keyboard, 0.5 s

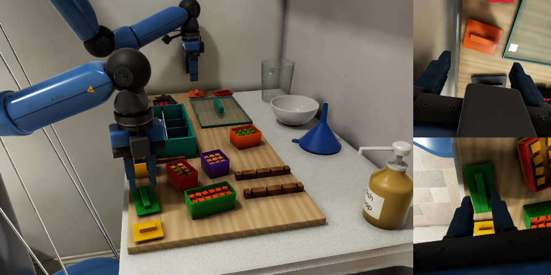R -135 371 548, 0 100 0, 94 0 33, 30. L -61 338 1193, 0 100 0, 18 0 -98, 94. Base. Camera 445, -1 45 89, 100 2 0

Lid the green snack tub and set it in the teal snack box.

R> d1 f27 w1
